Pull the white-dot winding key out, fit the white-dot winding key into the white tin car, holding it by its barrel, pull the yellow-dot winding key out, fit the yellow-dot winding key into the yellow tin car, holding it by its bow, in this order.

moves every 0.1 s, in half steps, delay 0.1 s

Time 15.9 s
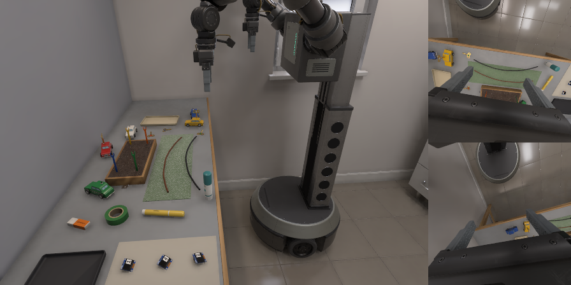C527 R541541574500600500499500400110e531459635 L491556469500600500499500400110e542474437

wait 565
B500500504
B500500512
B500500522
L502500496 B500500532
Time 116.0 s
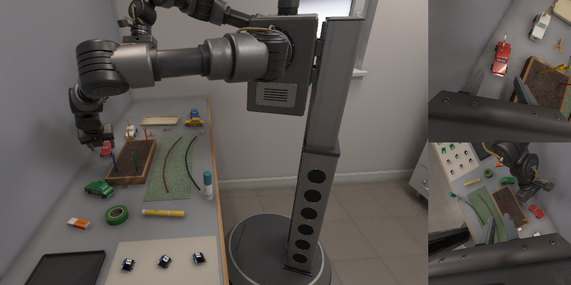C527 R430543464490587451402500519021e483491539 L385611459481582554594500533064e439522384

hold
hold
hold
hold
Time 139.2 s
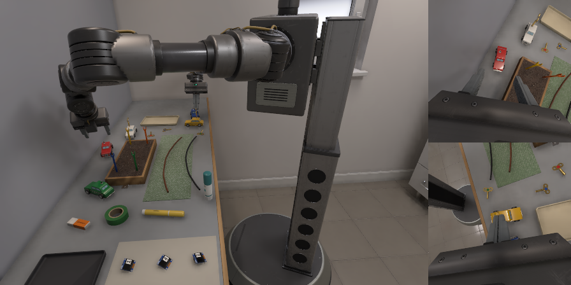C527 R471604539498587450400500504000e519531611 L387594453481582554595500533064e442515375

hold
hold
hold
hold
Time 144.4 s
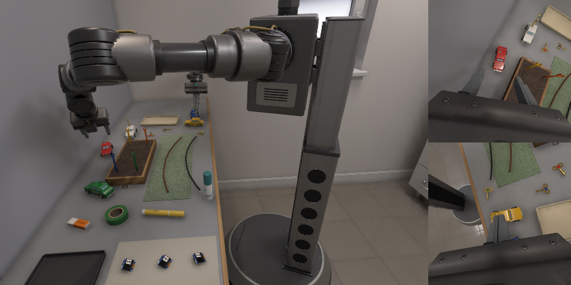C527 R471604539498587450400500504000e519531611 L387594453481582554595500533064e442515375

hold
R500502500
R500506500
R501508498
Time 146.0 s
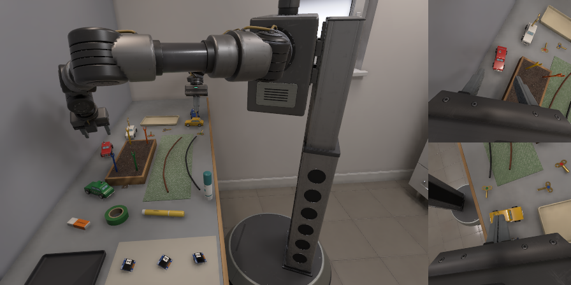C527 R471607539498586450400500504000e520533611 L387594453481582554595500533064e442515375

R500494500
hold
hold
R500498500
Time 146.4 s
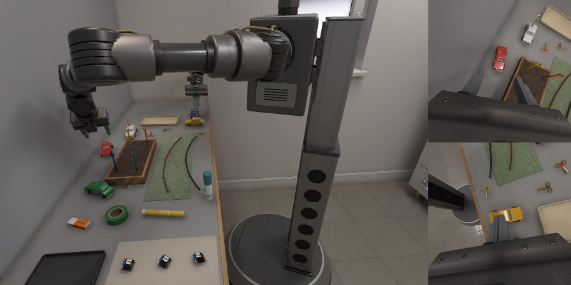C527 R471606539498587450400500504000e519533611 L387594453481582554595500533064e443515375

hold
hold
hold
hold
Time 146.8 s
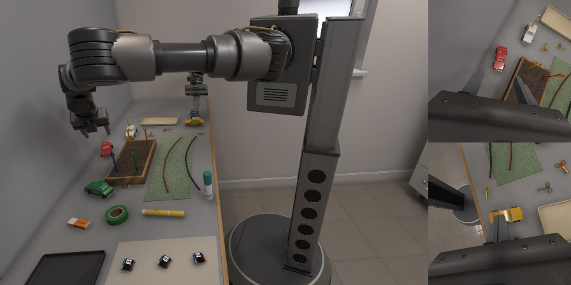C527 R471606539498587450400500504000e519533611 L387594453481582554595500533064e443515375

hold
hold
hold
hold
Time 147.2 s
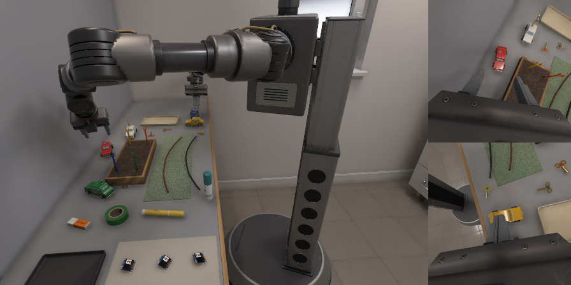C527 R471606539498587450400500504000e519533611 L387594453481582554595500533064e443515375

hold
hold
hold
hold
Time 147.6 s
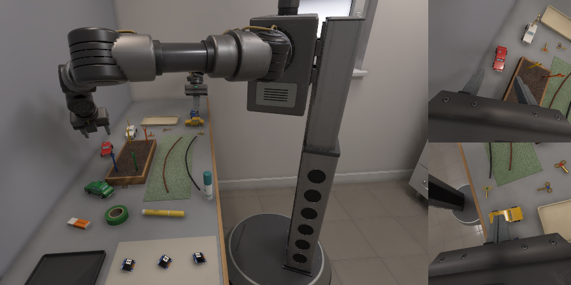C527 R471606539498587450400500504000e519533611 L387594453481582554595500533064e443515375

hold
hold
R500502500
R500506500
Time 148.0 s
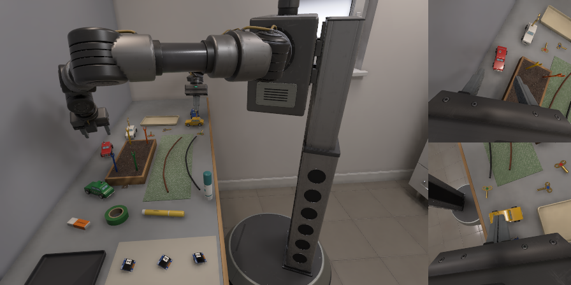C527 R471606539498587450400500504000e519533611 L387594453481582554595500533064e443515375

R500508500
R500506500500500500518
hold
hold
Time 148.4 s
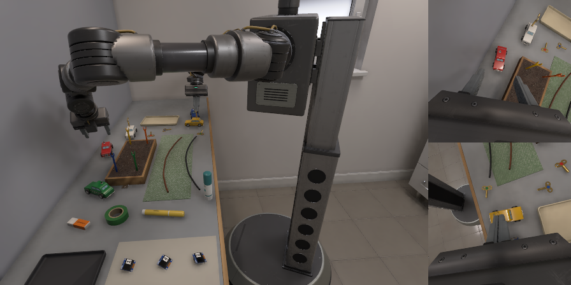C527 R471607539498587450400500504000e519533611 L387594453481582554595500533064e443515375

hold
hold
hold
R502496501
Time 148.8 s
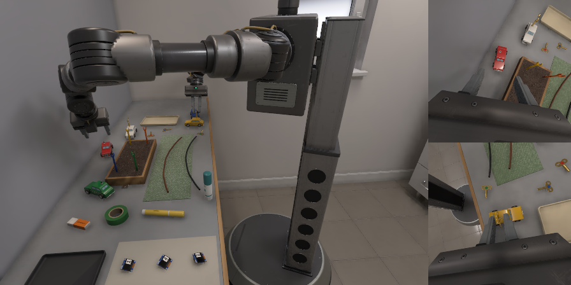C527 R471608539498587450400500504018e519534611 L387594453481582554595500533064e443515375

R501480512
R501460522500500500540
R500440530500500500540
R501430531500500500540
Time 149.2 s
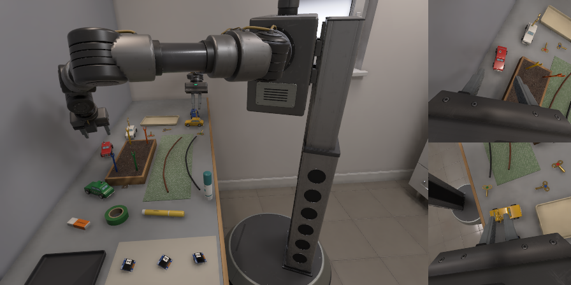C527 R471603541498587450400500504022e521531612 L387594453481582554595500533064e443515375

R501414533500500500531
R501404531
R501412527
R502432521
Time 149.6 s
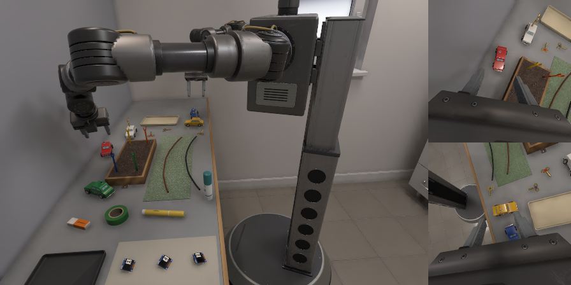C527 R471587547498587450400499504060e524523615 L387594453481582554595500533064e443515375

R502464510
R500486504
hold
hold
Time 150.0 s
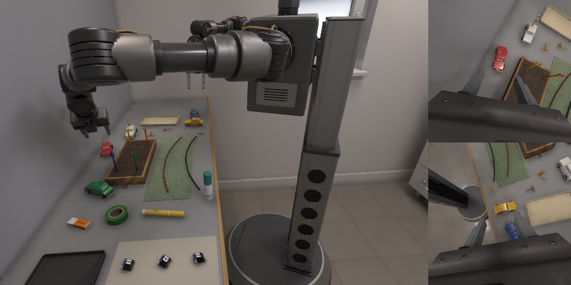C527 R471580549498587450400500504060e526518616 L387594453481582554595500533064e443515375

hold
hold
hold
hold
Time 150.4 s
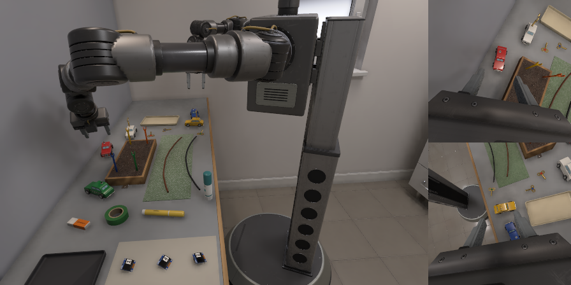C527 R471580549498587450400500504060e526517616 L387594453481582554595500533064e443515375

hold
hold
hold
hold
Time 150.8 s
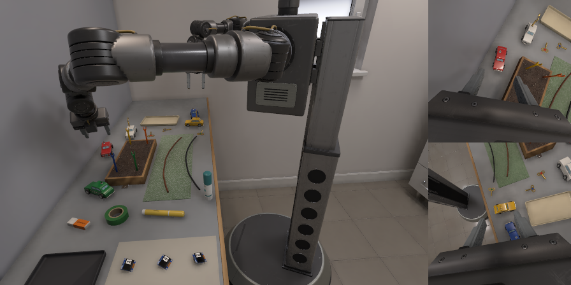C527 R471580549498587450400500504060e526518616 L387594453481582554595500533064e443515375

hold
hold
hold
hold
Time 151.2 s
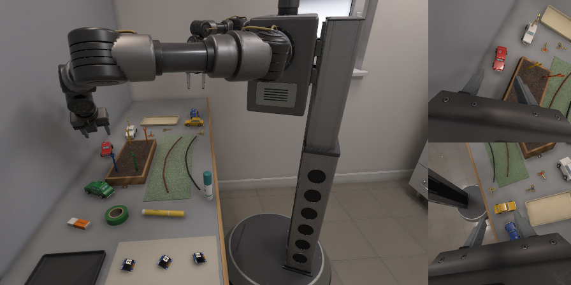C527 R471580549498587450400500504060e526518616 L387594453481582554595500533064e443515375

hold
hold
hold
hold
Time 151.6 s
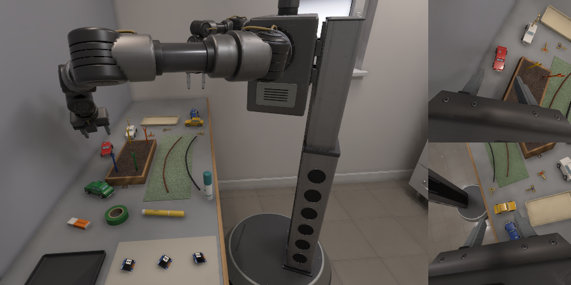C527 R471580549498587450400500504060e526518616 L387594453481582554595500533064e443515375

hold
hold
hold
hold
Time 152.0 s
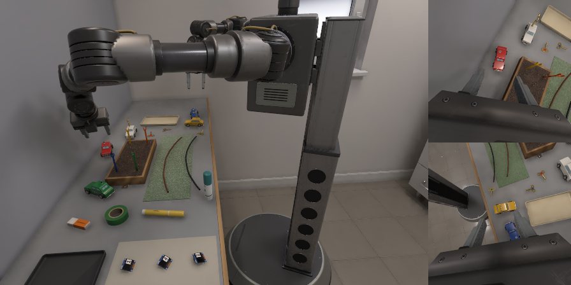C527 R471580549498587450400500504060e526518616 L387594453481582554595500533064e443515375

hold
hold
hold
hold
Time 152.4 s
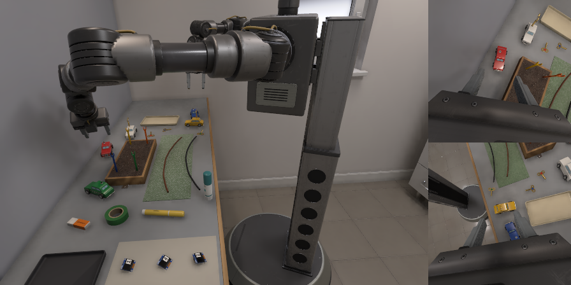C527 R471580549498587450400500504060e526518616 L387594453481582554595500533064e443515375

hold
hold
hold
hold
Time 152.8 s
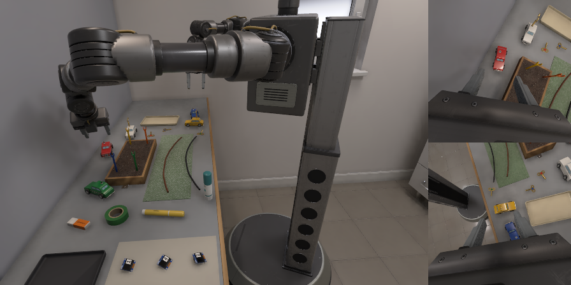C527 R471580549498587450400500504060e526518616 L387594453481582554595500533064e443515375

hold
hold
hold
hold
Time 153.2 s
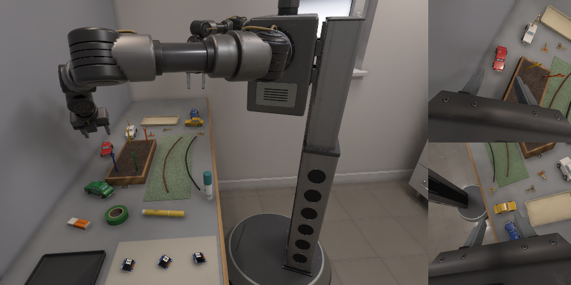C527 R471580549498587450400500504060e526518616 L387594453481582554595500533064e443515375

hold
hold
hold
hold
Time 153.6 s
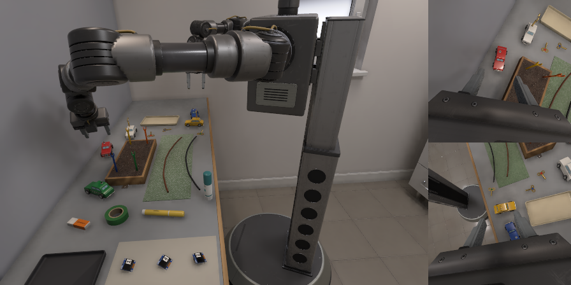C527 R471580549498587450400500504060e526518616 L387594453481582554595500533064e443515375

hold
hold
hold
hold
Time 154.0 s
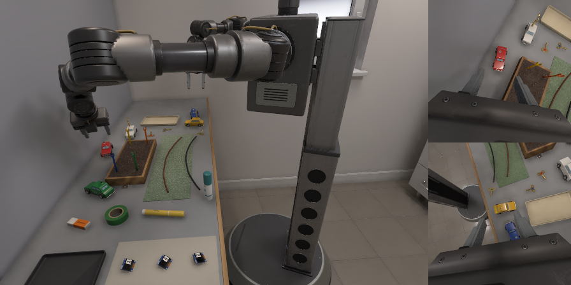C527 R471580549498587450400500504060e526518616 L387594453481582554595500533064e443515375

hold
hold
hold
hold
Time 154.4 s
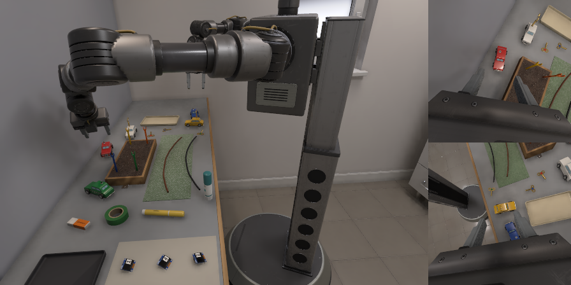C527 R471580549498587450400500504060e526518616 L387594453481582554595500533064e443515375

hold
hold
hold
hold
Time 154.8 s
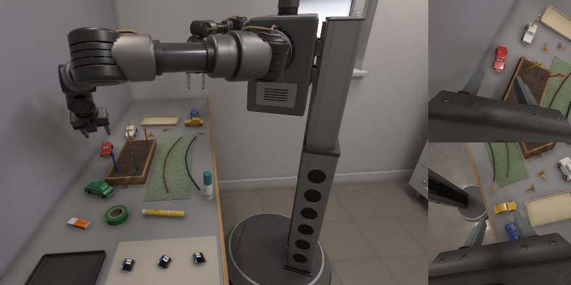C527 R471580549498587450400500504060e526518616 L387594453481582554595500533064e443515375

done
